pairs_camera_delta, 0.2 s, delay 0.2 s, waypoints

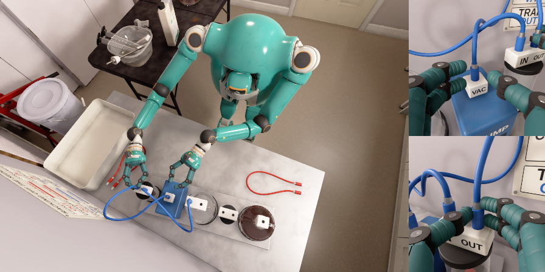R -287 206 838, 14 91 -38, -99 16 2, 7, tips 0 -12 144, 12 11 146, -12 13 147. L -123 194 833, -59 80 -10, -76 -52 39, 23, tips 0 21 146, 12 -19 146, -12 -19 147. Base. Camera 1006, -10 -41 -90

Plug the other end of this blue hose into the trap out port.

R: position x=-2 y=+3 z=+1 rotation rx=-0.1 ry=-0.3 rz=+0.2 grip=+20 thumb thumb_x=+0 thumb_y=-11 thumb_z=+1 index index_x=+0 index_y=+11 index_z=+0 middle middle_x=+0 middle_y=+8 middle_z=+0 | L: position x=+0 y=+0 z=+1 rotation rx=-0.2 ry=+0.1 rz=+0.1 thumb thumb_x=+0 thumb_y=+0 thumb_z=+0 index index_x=+0 index_y=-1 index_z=+1 middle middle_x=+0 middle_y=-1 middle_z=+0 | base forward=-1 left=+0 turn_left=+0.0
